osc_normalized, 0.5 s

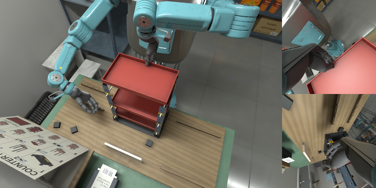R 604 -145 1024, 49 86 -15, -64 24 -73, 16, tips 15 31 124, 24 62 125, 7 62 125. L 391 60 1247, 44 -1 -90, 90 0 44, 0, tips 15 -39 124, 23 -53 124, 6 -54 125. Base. Camera 834 218 1785, -46 -20 -86, -39 92 -1

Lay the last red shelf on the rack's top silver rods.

[0.000, 0.000, 0.000, 0.000, 0.000, 0.000, 0.66, 0.000, 0.000, 0.000, 0.000, 0.000, 0.000, 0.000, 0.000, 0.000, 0.001, 0.000, -0.057, -0.015, 0.002, 0.000, 1.00, 0.000, 0.000, 0.000, 0.000, 0.000, 0.000, 0.000, 0.000, 0.000, 0.000, 0.000, 0.000]
